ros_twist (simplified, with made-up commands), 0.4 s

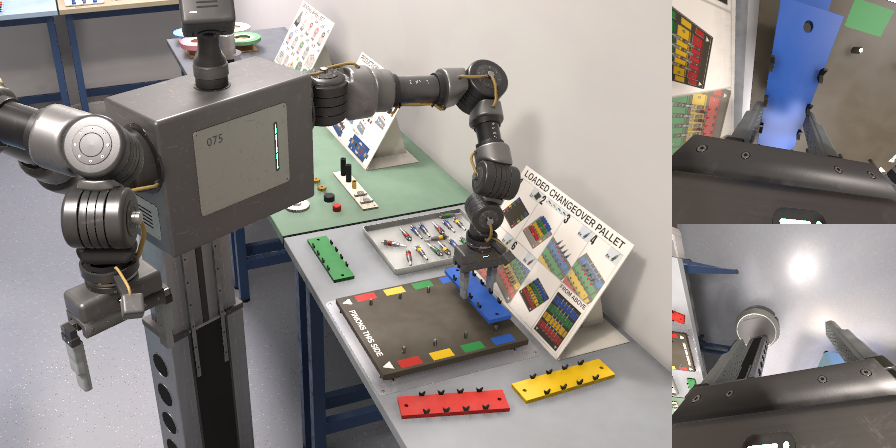R 453 -446 462, 0 0 -100, 0 -100 0, 110. L 351 475 78, 0 0 -100, -41 -91 0, 55. Base. Camera 1224 -798 1107, -63 60 -49, 69 72 -1

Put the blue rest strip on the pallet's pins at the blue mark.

right_twist: {linear: {x: 0.000, y: 0.000, z: 0.000}, angular: {x: 0.00, y: 0.00, z: 0.00}}
right_gripper: {position: 0.110}
left_twist: {linear: {x: 0.000, y: 0.000, z: -0.058}, angular: {x: 0.00, y: 0.00, z: 0.00}}
left_gripper: {position: 0.046}
cmd_vel: {linear: {x: 0.000, y: 0.000}, angular: {z: 0.000}}
